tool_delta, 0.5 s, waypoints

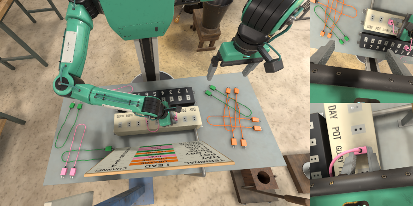R 53 712 252, 50 86 4, 7 1 -100, 24. L 216 402 295, 0 100 0, -100 0 -9, 110. Camera 818, -6 90 44, 100 7 0

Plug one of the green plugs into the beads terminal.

R501500490500500500514 L500500500500500500500
